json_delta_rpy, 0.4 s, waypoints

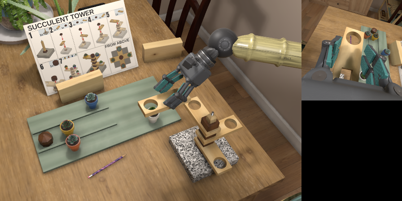R 680 -83 305, -2 77 -63, 100 -2 -5, 57. Camera 94 272 1123, 56 -29 -78, -43 -90 2

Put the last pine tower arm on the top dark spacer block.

{"arm": {"position": {"x": -87.4, "y": -81.5, "z": 2.3}, "rotation": {"roll": -0.1, "pitch": -3.5, "yaw": 0.2}, "grip": 0.42}}
